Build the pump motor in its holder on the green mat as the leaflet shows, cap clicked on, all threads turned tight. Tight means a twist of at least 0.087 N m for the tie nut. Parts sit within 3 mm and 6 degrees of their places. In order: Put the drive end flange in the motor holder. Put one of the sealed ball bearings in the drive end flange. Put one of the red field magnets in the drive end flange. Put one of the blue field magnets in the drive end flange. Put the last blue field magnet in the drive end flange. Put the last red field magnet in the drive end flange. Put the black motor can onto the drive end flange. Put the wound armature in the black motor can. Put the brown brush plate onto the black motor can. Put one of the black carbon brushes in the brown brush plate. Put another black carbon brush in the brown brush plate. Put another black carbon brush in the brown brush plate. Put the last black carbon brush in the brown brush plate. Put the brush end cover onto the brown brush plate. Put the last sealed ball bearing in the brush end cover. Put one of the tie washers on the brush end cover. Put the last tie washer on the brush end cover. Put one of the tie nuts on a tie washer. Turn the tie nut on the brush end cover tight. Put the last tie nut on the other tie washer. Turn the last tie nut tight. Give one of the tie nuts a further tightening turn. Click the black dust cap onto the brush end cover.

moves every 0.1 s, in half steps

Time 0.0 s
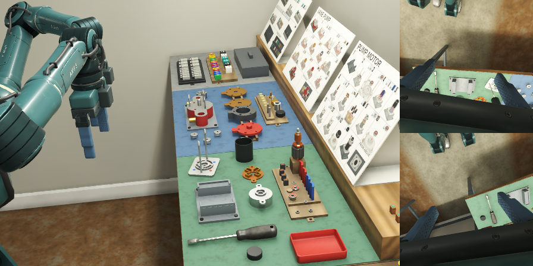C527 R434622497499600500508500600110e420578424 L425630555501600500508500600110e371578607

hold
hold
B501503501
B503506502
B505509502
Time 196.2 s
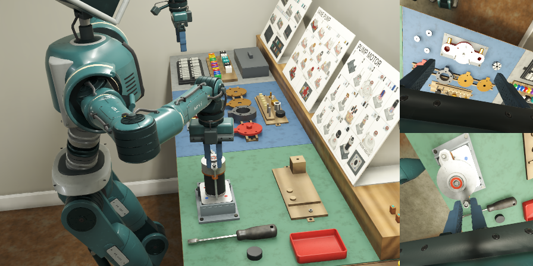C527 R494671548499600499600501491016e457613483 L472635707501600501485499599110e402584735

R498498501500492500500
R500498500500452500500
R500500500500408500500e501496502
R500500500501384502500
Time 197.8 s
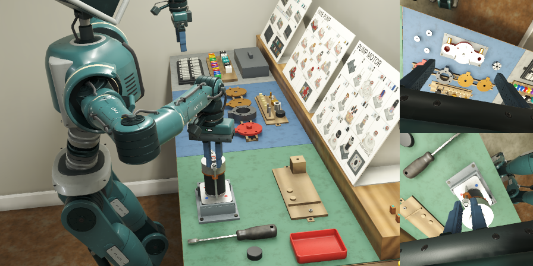C527 R494671548499600499402499517016e457613483 L472635707501600501485499599110e402584735

R500500500500380500500
R500500500500380500500
R500502500500380500500
R500500500500378500500e501496502
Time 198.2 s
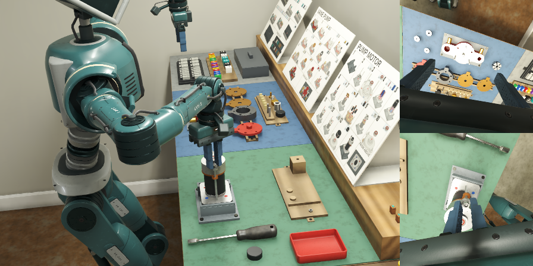C527 R494671548499600499423499436016e457614483 L472635707501600501485499599110e402584735

R500500500501378502500
R500500500501378502500
R500500500500380500500
R500500500502380499500
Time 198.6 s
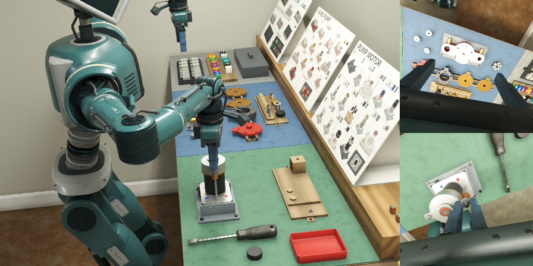C527 R494671548499600499500499400016e457613483 L472635707501600501485499599110e402584736

R500500500502388499494e495496498
R500500500500428500500
R500500500500470500500
R500500500500494500496
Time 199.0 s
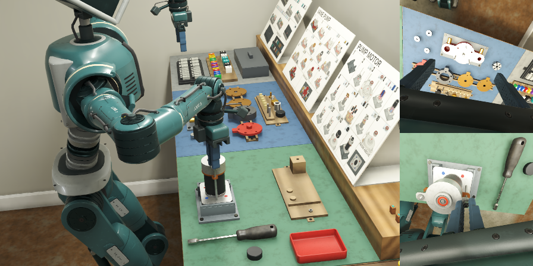C527 R494671548499600500543500410010e457613483 L472635707501600501485499599110e402584736

hold
hold
R500500500500510500500
R500500500500550500497
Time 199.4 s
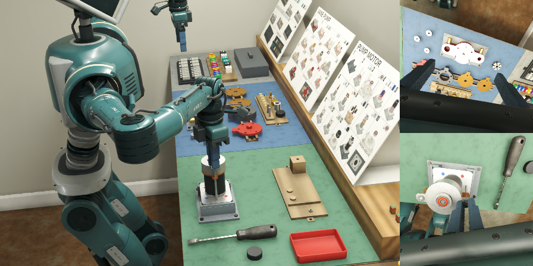C527 R494671548499600500537500407009e457613483 L472635707501600501485499599110e402584736

R500500500500592500500
R500500500500616500500
R500500500500620500500
R500500500500620500500e501492504
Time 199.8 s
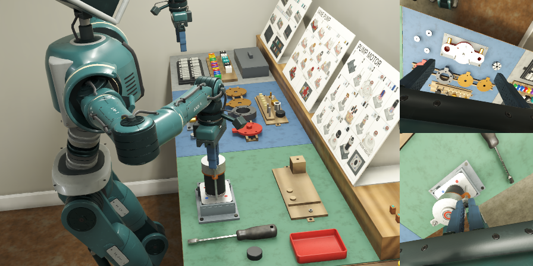C527 R494671548499600500457500410009e457614483 L472635707501600501485499599110e402584736

R500500500498622501500
R500500500498622501500
R500500500500620500500
R500500500500620500500
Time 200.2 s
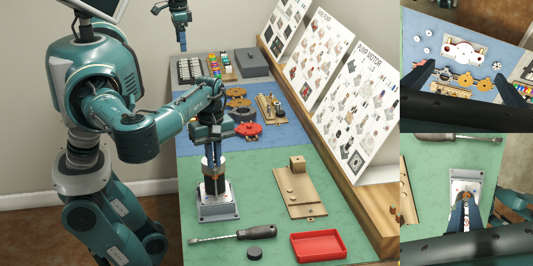C527 R494671548499600500403499475009e457613483 L472635707501600501485499599110e402584736

R499500498500622500500
R499500498498622501500
R499500498498622501500e500494500
R500500500500620500500
